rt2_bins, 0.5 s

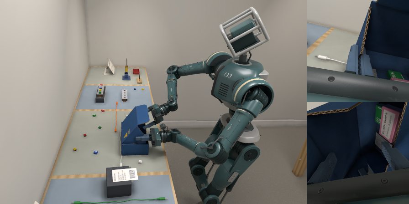R 537 -52 130, 89 27 -38, -36 -11 -93, 90. L 574 85 111, 100 -1 -3, -1 -100 1, 2. Base. Camera 676 1174 906, -14 -88 -46, -99 13 6

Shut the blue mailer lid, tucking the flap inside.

0 81 129 149 124 143 125 124 128 128 128 128 128 128 254 128 128 128
